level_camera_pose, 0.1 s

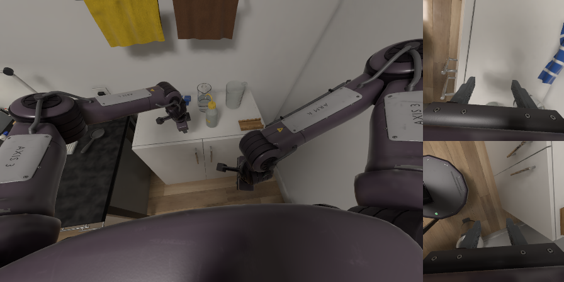R 111 556 190, -3 97 26, 7 -25 97, 48. L -150 593 483, -5 93 37, -26 -37 89, 70. Base. Camera 1040, 0 84 54, 100 0 0
R528639297497597526507475597048 L462648371495593537474463589070 B500500500

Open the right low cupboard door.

L464649368495593537460465585063
